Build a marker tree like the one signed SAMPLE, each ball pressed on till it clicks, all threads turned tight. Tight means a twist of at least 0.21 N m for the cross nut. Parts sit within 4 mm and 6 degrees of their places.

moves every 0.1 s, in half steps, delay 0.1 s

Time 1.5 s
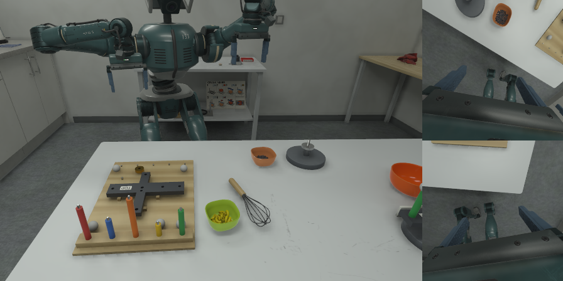C528 R419573491500600500406500465110e346529500 L532546492500600499406500465110e553503563

hold
B504500500
B513500500
B527501500
B540501499
B551502499
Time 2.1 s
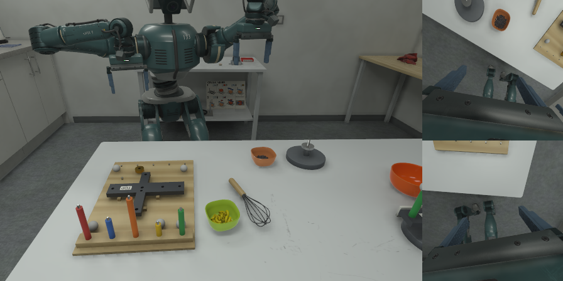C528 R422572484500600500406500465110e348529495 L535545486500600499406500465110e555503558

B558502499
B563502499
B564502499
B562502500
B557501500
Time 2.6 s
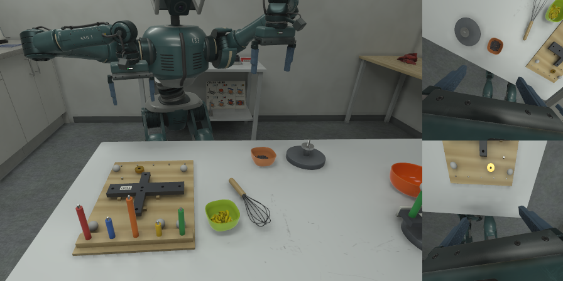C528 R434573454500600500406500466110e360529467 L547546456500600499406500465110e567503530

B549501499
B537501499
B525501500
B512501500
hold
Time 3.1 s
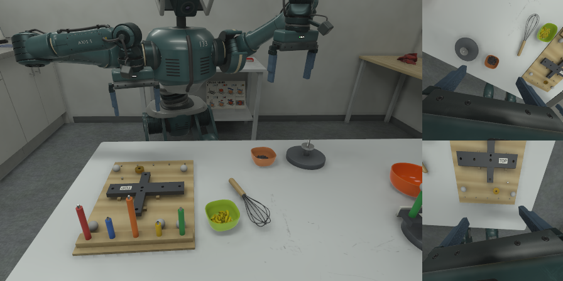C528 R442573435500600500406500466110e368529446 L555546436500600499406500465110e576503507

hold
hold
hold
hold
hold
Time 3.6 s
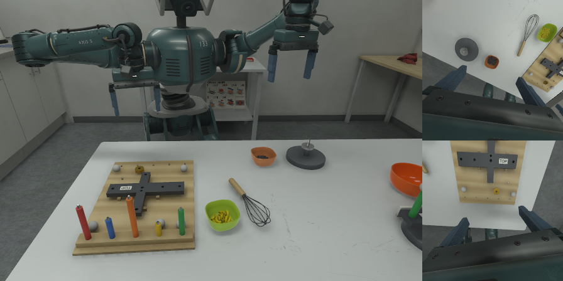C528 R442573435500600500406500466110e369529445 L555546436500600499406500465110e576503507

L507492504
L517488510500500500460
L533510522500500500460
L547544530500500500460
L558574535
L559588537
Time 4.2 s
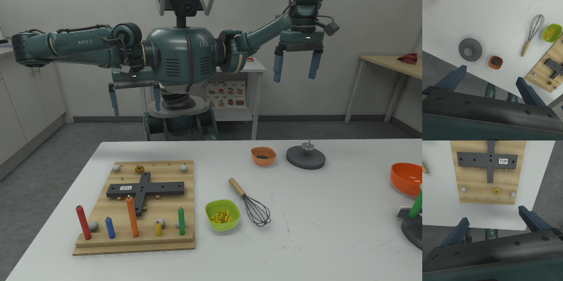C528 R441573435500600500406500466110e369529445 L561548440500600499406500465110e581505512

L557596536500500500460e543542544
L557598536500500500465e537542543
L554600534e533544538
L552602533e529546533
L549602531e524544530
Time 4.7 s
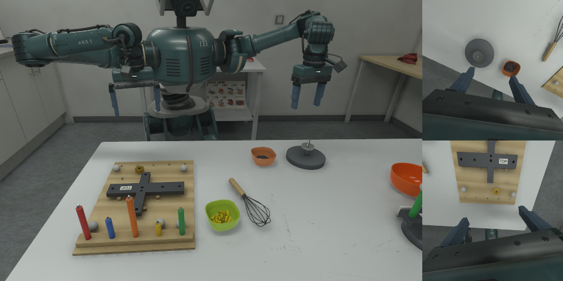C528 R442573435500600500406500466110e369529445 L576574450500600499406500465073e592517523

L545604529e522554525
L539600525502500501500e519556518
L531588518
L519568511
L510548506
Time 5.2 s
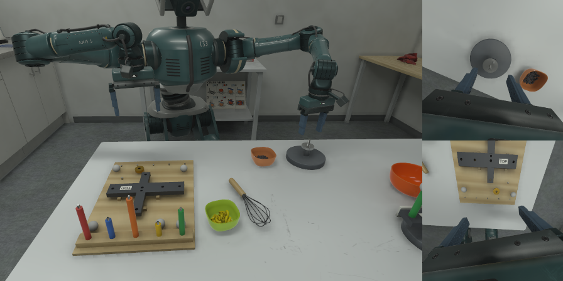C528 R442573435500600500406500466110e369529445 L587600457499600500406500465065e597530529

L503524502
hold
hold
hold
hold
L498516499
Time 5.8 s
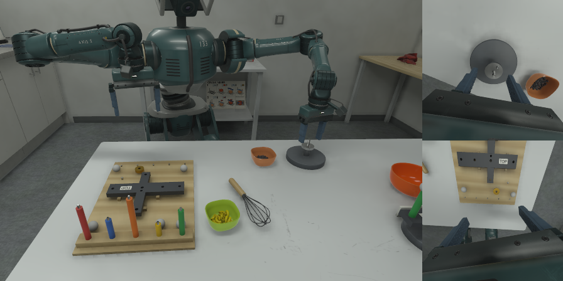C528 R442573435500600500406500466110e369529445 L588606458500600500406500465065e598532529

L497532498
L497542498
L499540497
L498536499
L498528499
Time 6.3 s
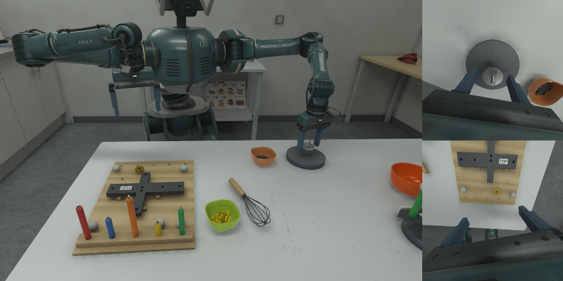C528 R442573435500600500406500466110e369529445 L588614458500600500406500465065e598535527

L500516500
hold
hold
L500500500500498500467
hold
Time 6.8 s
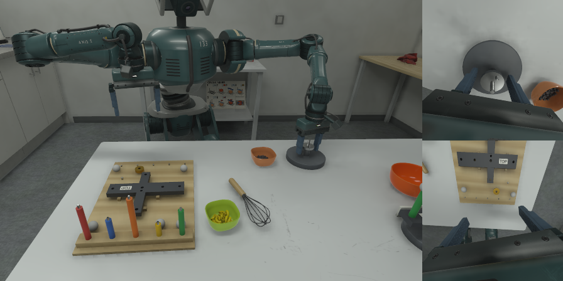C528 R442573435500600500406500466110e369529445 L588618457500600500406500465065e598536526

L500500500500500500500
hold
hold
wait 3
L500486500
L498470499
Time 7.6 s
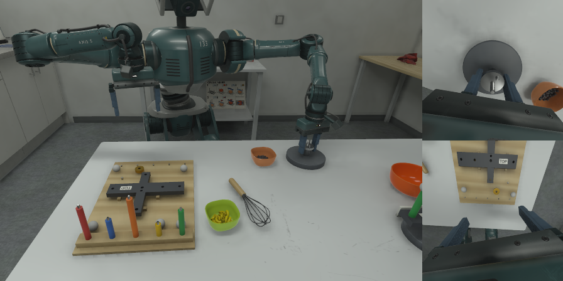C528 R442573435500600500406500466110e369529445 L588618457500600500406500465044e598536526

L492446498
L481422493
L459410487497506498500e495462501
L439400489498512499500e491458492
L423410489497518501500e489464484
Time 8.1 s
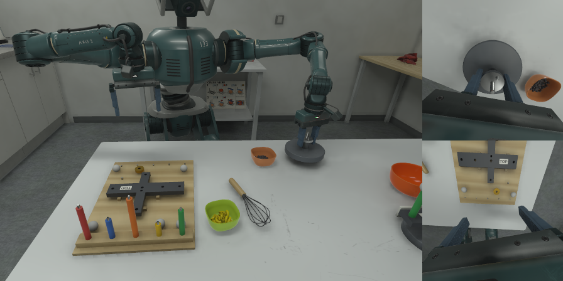C528 R442572435500600500406500466110e369529445 L584609457500600501406500466044e597532527

L412428487497522501500e486470473
L406450486498524499500e483476462
L406456486500526500500e478476454
L403462487499528502500e475474452
L404466489497530501500e471476450
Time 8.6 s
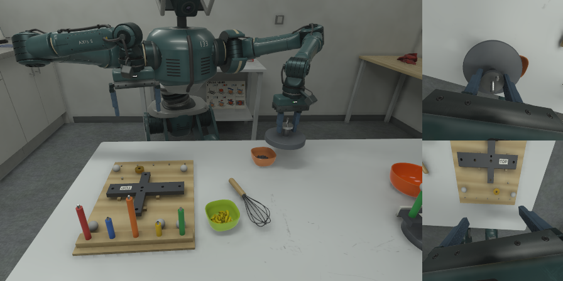C528 R442573435500600500406500466110e369529445 L562595454500600501401500485044e594526519

L402474488498530499500e467478446
L402478488500530500500e461480440
L402484488499530502500e459484441
L402488488499530502500e456488441
L404498489500528500500e449494437
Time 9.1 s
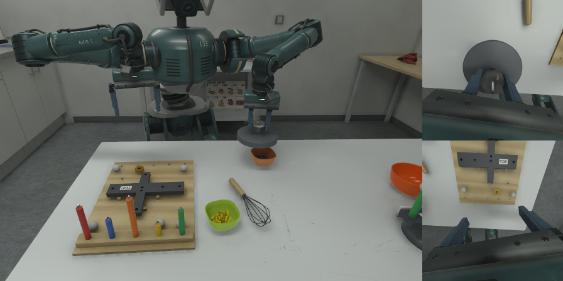C528 R442573435500600500406500466110e369529445 L536593450500600501401500513044e585521504

L407510489500526500500e446504435
L417526490497524501500e449512442
L428540492499522502500e450518447
L449550495500518500500e460526458
L470554496500512500500e472530469
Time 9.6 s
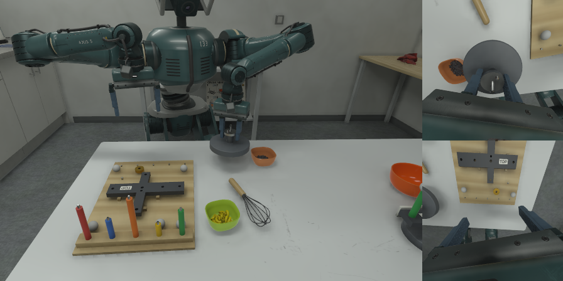C528 R442573435500600500406500466110e369529445 L513602447500600500407500536044e572524488

L488550497e484532479
L496538500e491524488
L499522502e494512494
L500510500e495506497
L500496500e498502499
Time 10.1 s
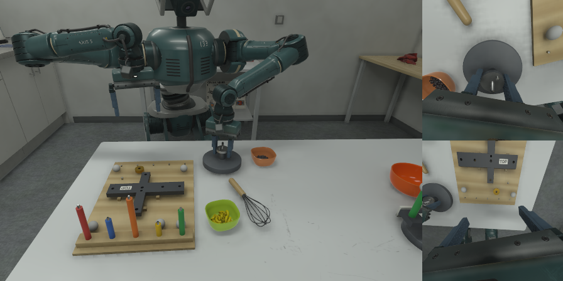C528 R442573435500600500406500466110e369529445 L509617447500600500409500541044e567533482

L502492501e500500500
Le500498500
hold
L502506501500502500520
hold
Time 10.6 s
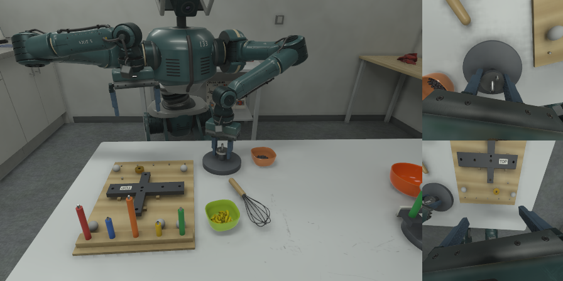C528 R442573435500600500406500466110e369529445 L509618447500600500409500541044e567533482

hold
hold
hold
L501502503
hold
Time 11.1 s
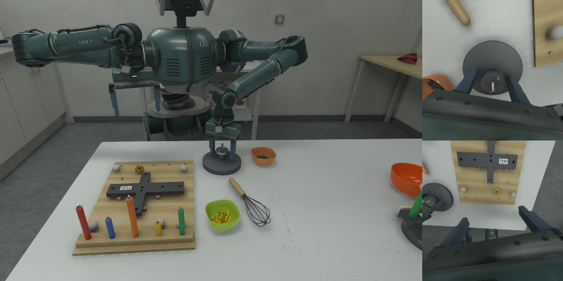C528 R442573435500600500406500466110e369529445 L509618446500600500409500542064e567534482

hold
hold
R500496504 L507486516e510482511
R501496503500498500500 L517468531500498500500
R510514483500486500500 L530448543500494500500
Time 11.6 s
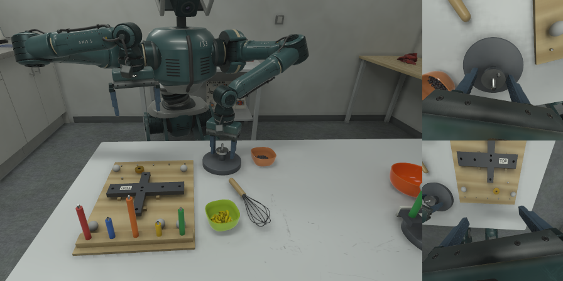C528 R442572435500600500406500466110e369529445 L510617449500600500409500542064e568532483

R521536457500470500460 L538434550500492500500
R526552444500452500460 L545424550500490500500
R526556441500440500460 L550418546500488500500
R526556441500436500500 L552414538500486500500e544456575
R524554444498434499500 L553414532503484499500e538462574
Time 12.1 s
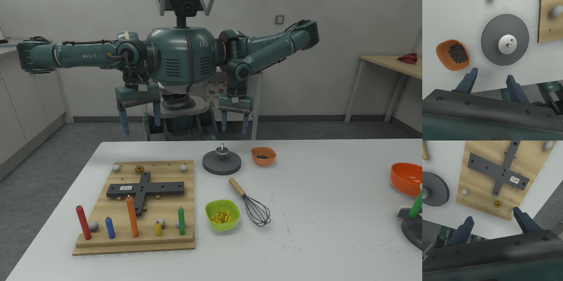C528 R447583423500600501426500433083e374533441 L521598461500600499406500533064e580522498

R522552448498434499500 L555414525503484499500e533470573
R521554449498434499500 L557412522503486499500e529476573
R521556449498434499500 L558412516500486500500e524480570
R521560449498434499500 L558414511500486500500e519486562
R521566452498438499500 L561418506501488498500e515488553
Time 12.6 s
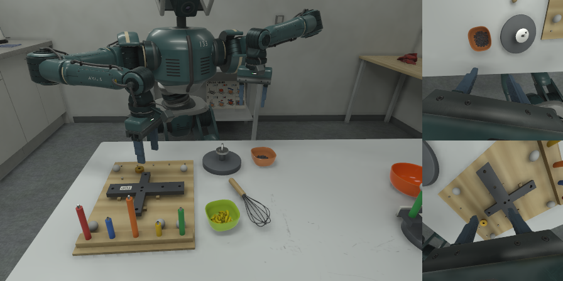C528 R453598410500600500476500403066e382540435 L536575467499600499402500520064e589514518

R518570457498448499500 L562424502501488498500e509492543
R512560472500468500500 L557440499e508498533
R506544485500486500500 L546462497500494500500e506502522
R503524495 L533492496e505504512
L518514497
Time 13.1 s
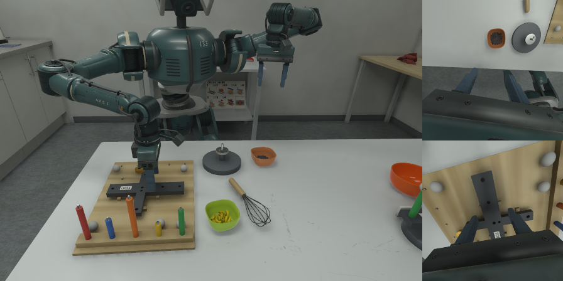C528 R456613402500600501509501400066e389546432 L550559468500600500401500512064e592513529

L508514498
R500500500
hold
hold
R492516505
R486534508
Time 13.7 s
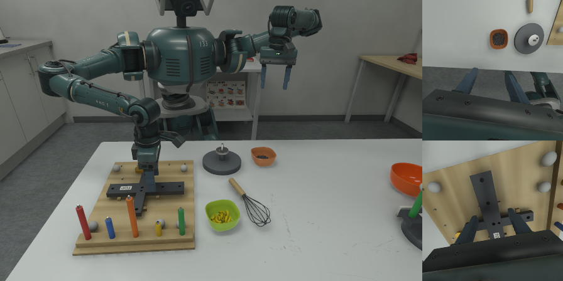C528 R456613402500600500508500400066e389547432 L552562467500600500401500512064e593514530

R489540507
R496532502
R499520502
hold
hold
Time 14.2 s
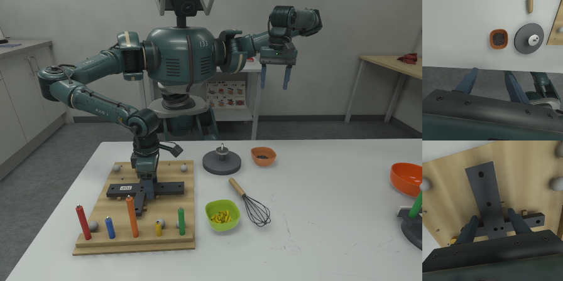C528 R454621403500600500508500400066e388550433 L551562467500600500401500512064e593514530

R500500500499502502464
hold
R500500500500500500500
hold
hold
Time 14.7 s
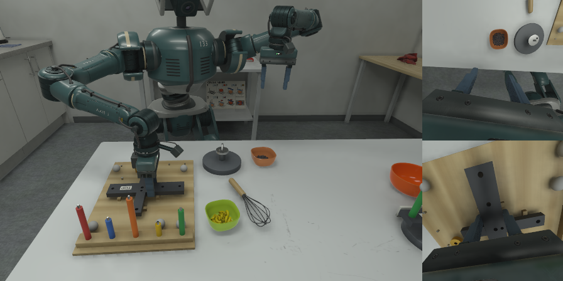C528 R454621403500600500508500400044e388550433 L551562467500600500401500512064e592514530

hold
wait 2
R509480505e504486498
R520458514500502500500e510476494
R542442527500514500500e518472492
R561438543500526500500e536476486
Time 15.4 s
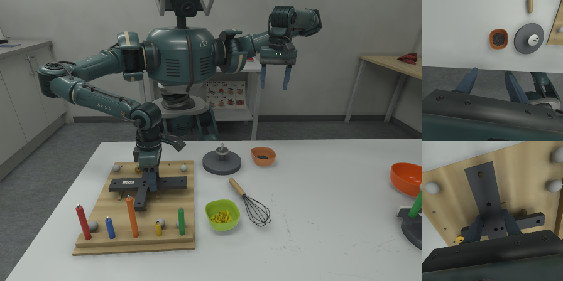C528 R457616405500600500506500400043e389548432 L551562467500600500401500512064e592514529

R578440553500534500500e551478484 L500502500
R585448560500540500500e560476485
R590454563500546500500
R590460563500548500500
R592466564501548498500
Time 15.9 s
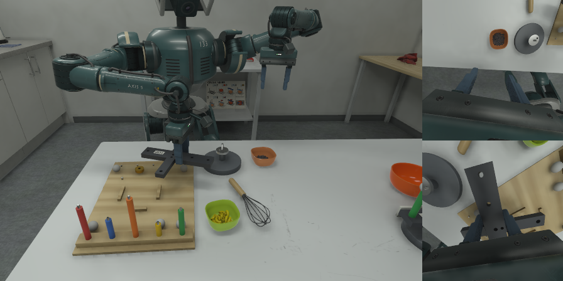C528 R476603418500600500475500403043e402542429 L551562467500600500401500512064e593514529

R592474564501548498500
R594480565500546500500e591482503
R592486564500542500500
R585498560498536499500
R573512550498528499500
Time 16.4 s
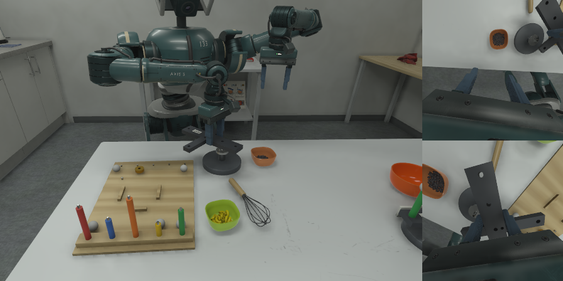C528 R503597436500600499435499424043e426538429 L551562467500600500401500512064e592514529

R548524533500516500500
R525526517
R509518505
hold
hold
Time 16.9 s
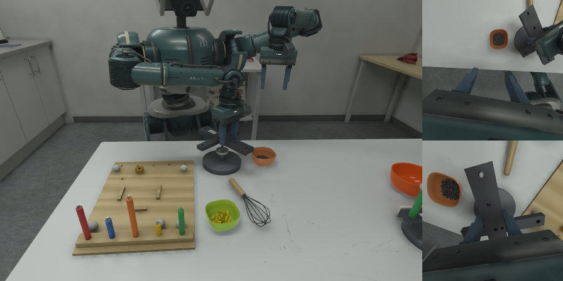C528 R512602443500600499428499431043e439541431 L551562467500600500401500512064e592514529

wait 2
R502506497
R505514496503500499500
R505520496
R501520498
R500520500
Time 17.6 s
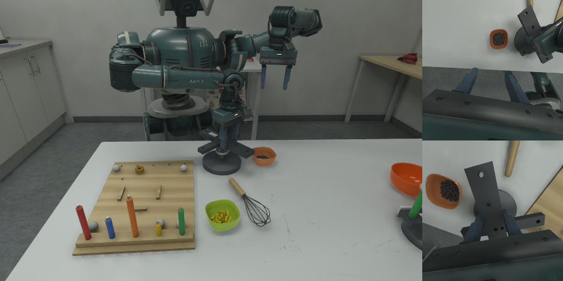C528 R513604442500600500428500431043e439543431 L551562467500600500401500512064e593514529

R499520502
R499520502
R499518502
R501512503e500498500
R501504503
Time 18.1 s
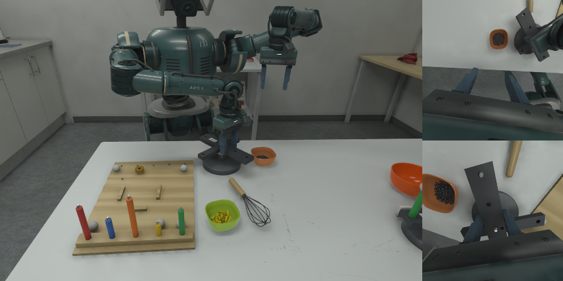C528 R512610442500600500428500431043e439546431 L551562467500600500401500512064e593514529

hold
R501498503500502500500
hold
hold
R501500503500500500515
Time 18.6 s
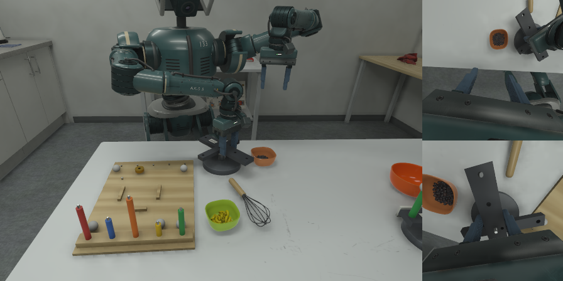C528 R512611441500600499427500431043e439545432 L551562467500600500401500512064e592514529

hold
hold
hold
hold
hold
R494480499
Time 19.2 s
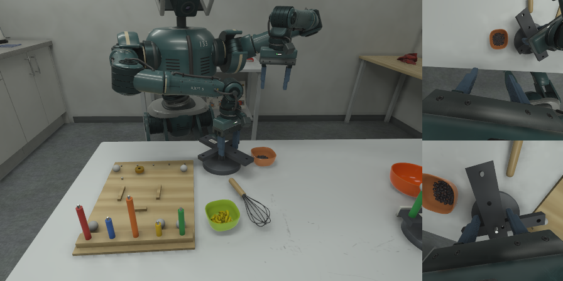C528 R513611442500600499427500431058e440545432 L551562467500600500401500512064e592514529

R485462498500496500486
R458456492500478500500
R431464487500460500500
R416476485500446500500
R413486486500440500500
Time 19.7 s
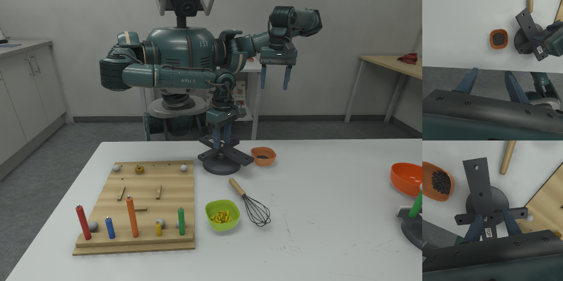C528 R504603440501600499439500421044e431541429 L552562467500600500401500512064e593514530

R417494488502438501500
R421498488501438503500e421492500
R426502488499438502500
R427502489500438500500
R428504488500438500500
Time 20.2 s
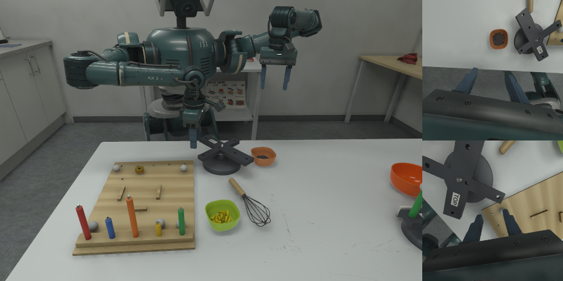C528 R483601437501600500490500401044e409540428 L552562467500600500401500512064e592515530

R428506488499436502500
R428508488499438502500
R427510489499438502500e431500522
R426512488500436500500
R424514487500436500500
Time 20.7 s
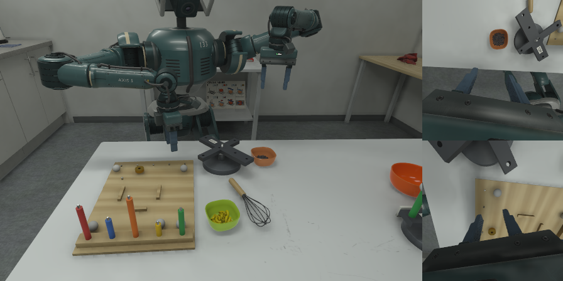C528 R464603434500600500545500411044e389541432 L551562467500600500401500512064e592515530

R419520487501438503500
R417526488499440502500
R424534487500446500500
R436544490500454500500
R462544494500472500500
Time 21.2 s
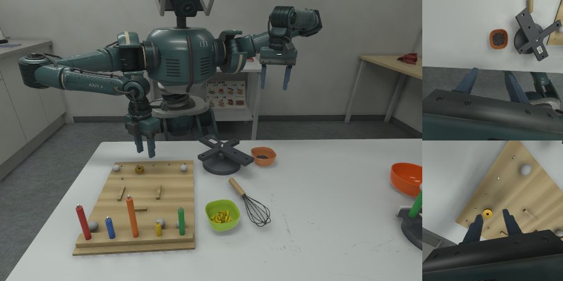C528 R443608431500600500585500447044e369544443 L551562467500600500401500512064e592514530

R483538497499488502500
R497522498
R500508500
hold
hold
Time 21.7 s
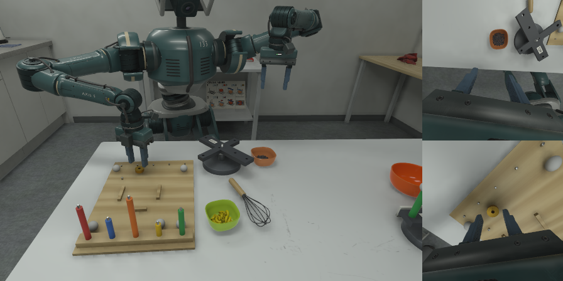C528 R437616430500600500591500459044e366547445 L551562467500600500401500512064e592514530

R500516500e504500498
R502530501e505504496
R502536501e505510496
R500530500e504512498
R500518500e501504498
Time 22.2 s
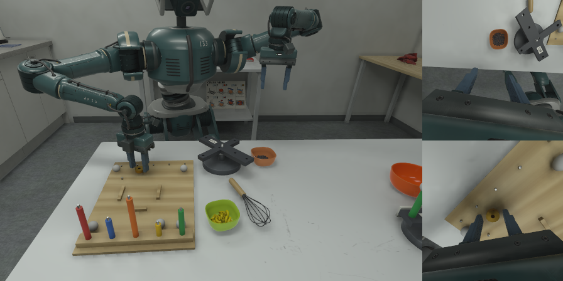C528 R438622430500600500591500459044e367548445 L551562467500600500401500512064e593514529

hold
hold
R500500500500500500471
hold
hold
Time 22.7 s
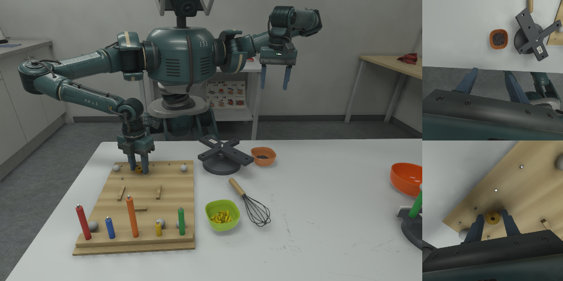C528 R438624430500600500591500459036e367549444 L551562467500600500401500512064e592514529

hold
hold
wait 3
R510478503500498500500
R523456504500492500500
R548444510500472500500
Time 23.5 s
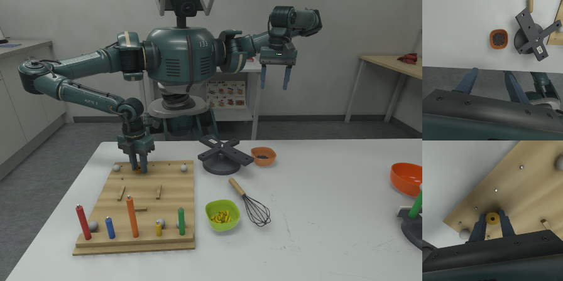C528 R438622431500600500591500459028e368548444 L551562467500600500401500512064e592514529

R570442516500452500500
R578446518500440500500
R578454518500436500500
R573464518500436500500
R570470519500434500500e573480471
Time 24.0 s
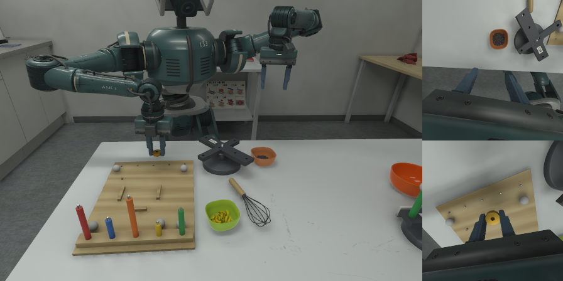C528 R455608434500600500600500500028e381544436 L551562467500600500401500512064e592514529

R570474516501434498500e570482476
R570474516501434498500e572484480
R570478516500436500500
R570480516498436499500
R573480518501434498500
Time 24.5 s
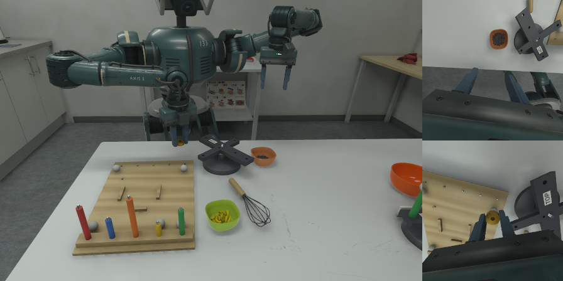C528 R474601439499600500582500557028e400540429 L551562467500600500401500512064e593514529

R575482519501434498500
R579486519500436500500
R585490521498436499500e587496503
R587500522498440499500e588498508
R581510520500450500500e583502512
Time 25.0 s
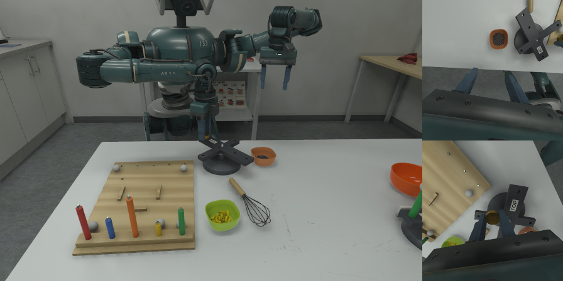C528 R494597443500600500536500593028e422539428 L551562467500600500401500512064e593514529

R559522514501468498500
R533526508
R512520503
R503508499500500500500
hold
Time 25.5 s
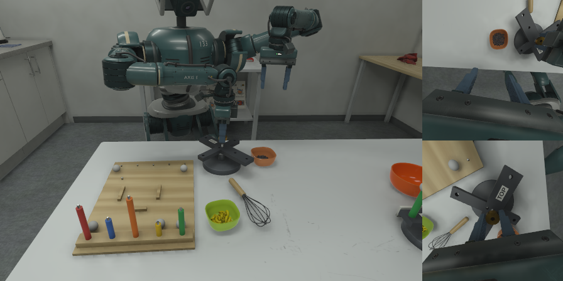C528 R508602447500600500512500599028e435541430 L551562467500600500401500512064e592514529

hold
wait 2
R498506499
R497514501
R497516501
R500512500
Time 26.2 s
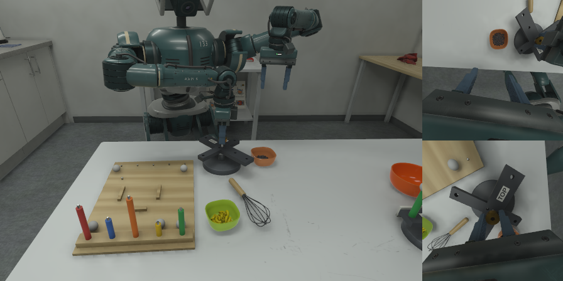C528 R507603447500600500511500599028e435542430 L551562467500600500401500512064e593514529

R500510500
R500510500497500501500
R500510500
R500508500500500500500
R500504500
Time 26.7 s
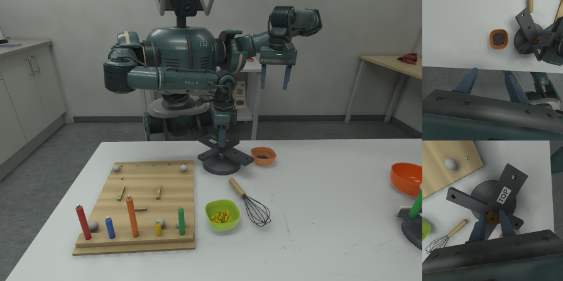C528 R507606447500600499512501599028e435543430 L551562467500600500401500512064e593514529

L500500500
hold
hold
R500504500500544500500
R500504500500588500500
R500504500500608500500e500502500
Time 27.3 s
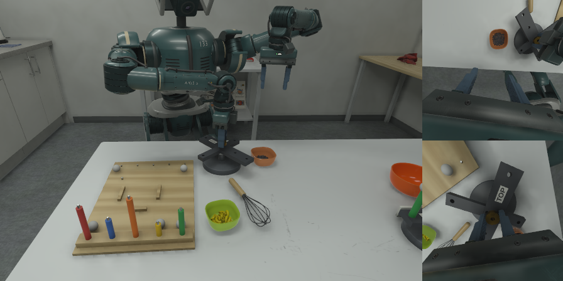C528 R507606447500600499532501595028e435544430 L551562467500600500401500512064e593514530

R500506500500610500500
R498504499500610500500e500498500
R498504499500612500500
R498504499500612500500e497498501
R498504499500612500500
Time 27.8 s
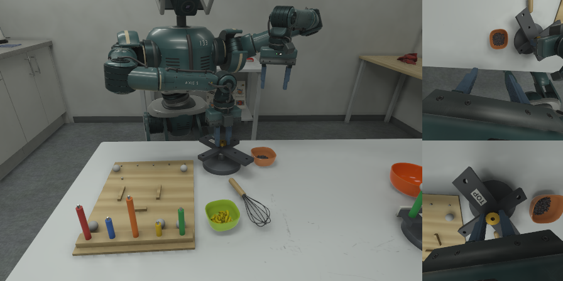C528 R507606447500600499597500525028e435544430 L551562467500600500401500512064e593514530

R498504499500610500500
R498504499500610500500e500500500
R498504499501612498500
R498504499503612499500e500500500
R498504499502612501500
